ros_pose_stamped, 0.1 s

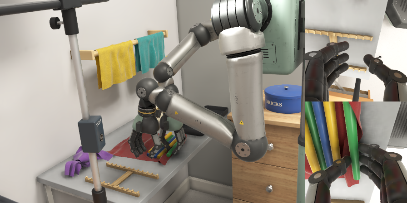R 419 53 792, 1 1 -100, -99 -17 -1, 11, tips 0 -17 145, 23 12 147, 0 12 147, -23 12 147. L 406 248 868, 14 1 -99, -99 -1 -14, 26, tips 0 23 145, 23 -21 147, 0 -21 147, -23 -21 147. Base. Camera -245 1092 1393, 55 -78 -31, -83 -55 -9
right_pose: {position: {x: 0.4188, y: 0.0530, z: 0.7919}, orientation: {x: -0.766, y: 0.643, z: 0.000, w: 0.007}}
right_gripper: {position: 0.0111}
right_thumb: {thumb_x: 0.0000, thumb_y: -0.0169, thumb_z: 0.1449}
right_index: {index_x: 0.0230, index_y: 0.0121, index_z: 0.1467}
right_middle: {middle_x: 0.0000, middle_y: 0.0119, middle_z: 0.1471}
right_ring: {ring_x: -0.0230, ring_y: 0.0123, ring_z: 0.1467}
left_pose: {position: {x: 0.4059, y: 0.2478, z: 0.8682}, orientation: {x: -0.709, y: 0.701, z: -0.048, w: 0.053}}
left_gripper: {position: 0.0260}
left_thumb: {thumb_x: 0.0000, thumb_y: 0.0228, thumb_z: 0.1451}
left_index: {index_x: 0.0230, index_y: -0.0212, index_z: 0.1467}
left_middle: {middle_x: 0.0000, middle_y: -0.0209, middle_z: 0.1467}
left_ring: {ring_x: -0.0230, ring_y: -0.0207, ring_z: 0.1469}
base: {forward: 0.0000, left: 0.0000, turn_left: 0.000}

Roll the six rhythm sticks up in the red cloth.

right_pose: {position: {x: 0.4145, y: 0.0536, z: 0.7996}, orientation: {x: -0.761, y: 0.648, z: 0.000, w: 0.006}}
right_gripper: {position: 0.0000}
right_thumb: {thumb_x: 0.0000, thumb_y: -0.0069, thumb_z: 0.1413}
right_index: {index_x: 0.0230, index_y: 0.0081, index_z: 0.1452}
right_middle: {middle_x: 0.0000, middle_y: 0.0063, middle_z: 0.1452}
right_ring: {ring_x: -0.0230, ring_y: 0.0084, ring_z: 0.1452}
left_pose: {position: {x: 0.4059, y: 0.2479, z: 0.8681}, orientation: {x: -0.709, y: 0.701, z: -0.049, w: 0.052}}
left_gripper: {position: 0.0265}
left_thumb: {thumb_x: 0.0000, thumb_y: 0.0230, thumb_z: 0.1449}
left_index: {index_x: 0.0230, index_y: -0.0213, index_z: 0.1466}
left_middle: {middle_x: 0.0000, middle_y: -0.0214, middle_z: 0.1467}
left_ring: {ring_x: -0.0230, ring_y: -0.0208, ring_z: 0.1469}
base: {forward: -0.0001, left: 0.0000, turn_left: 0.000}
